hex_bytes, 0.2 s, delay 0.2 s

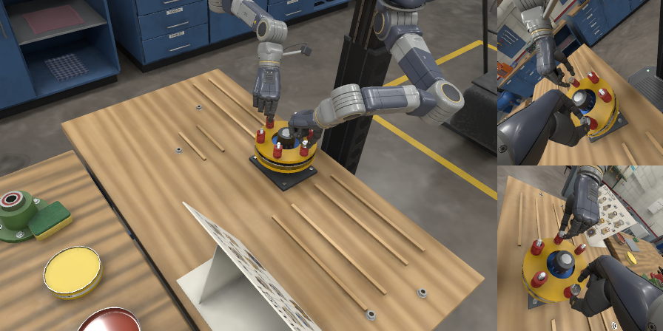R 94 739 983, 0 100 0, -7 0 -100, 18, tips 15 24 124, 15 69 125, 6 43 74, -10 40 66, -21 39 60. L 185 739 859, 0 100 0, 63 0 -78, 2, tips 19 -36 123, 16 -61 124, 7 -45 63, -10 -42 56, -22 -42 51. Base. Camera 896, 3 70 72, 100 -4 0

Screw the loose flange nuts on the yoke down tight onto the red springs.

800800800800800800D228008008008008008008008008008008008008008008007F47F68007F27ED9A0FFF7F27F7809800800800800800800800800800800800800800800800
